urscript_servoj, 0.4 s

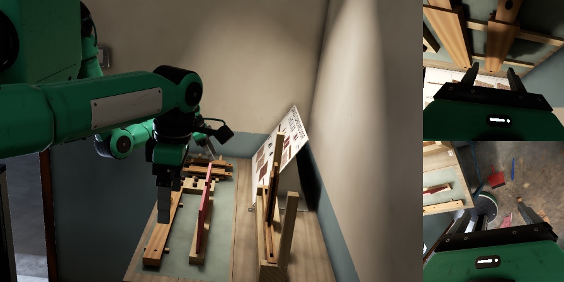R joints 83 64 -86 122 -94 89 -122, 480 -300 1138, 0 0 -100, 0 -100 0, 110. L joints 16 3 56 88 14 -83 -57, 506 595 864, 51 0 -86, 0 100 0, 66. Torso joints 817. Base. Camera 585 -981 1519, -5 93 -35, 99 8 7
servoj([1.4420, 1.1190, -1.5022, 2.1259, -1.6440, 1.5595, -2.1360]) # right
rq_move(0) # right
servoj([0.2858, 0.0554, 0.9737, 1.5444, 0.2444, -1.4485, -0.9881]) # left
rq_move(101) # left
set_torso([0.817])
set_base([0.000, 0.000, 0.0000])

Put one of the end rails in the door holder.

servoj([0.2844, 0.0584, 0.9695, 1.4978, 0.2334, -1.4135, -0.9826]) # left
set_base([0.000, 0.000, 0.0003])
